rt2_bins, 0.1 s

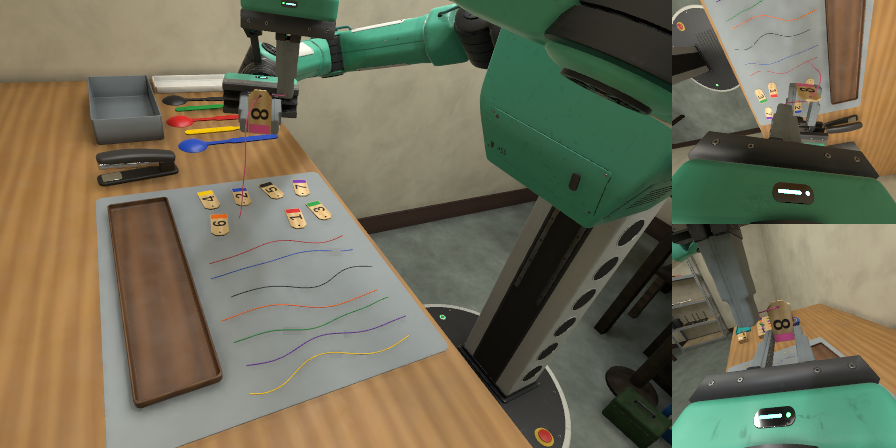R 565 -141 232, 34 94 -1, 94 -34 1, 29. L 529 -144 279, -1 -3 -100, 90 -44 1, 0. Base. Camera 746 374 483, -43 -67 -60, -88 45 13

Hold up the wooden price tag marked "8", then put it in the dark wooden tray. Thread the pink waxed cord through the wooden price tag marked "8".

0 132 127 128 128 128 128 255 122 127 127 129 127 120 255 128 128 128
